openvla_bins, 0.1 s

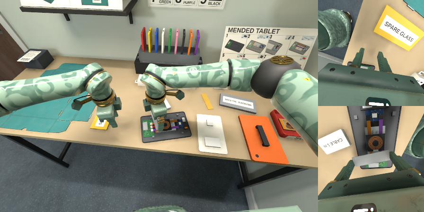R -11 47 572, 0 61 79, 29 76 -59, 103. L -177 55 549, 1 62 79, -14 -78 61, 40. Base. Head -4 52. Camera 535, 0 -62 -78

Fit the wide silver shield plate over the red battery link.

125 133 128 127 132 134 215 128 128 128 128 128 128 92 128 128 128 128 128
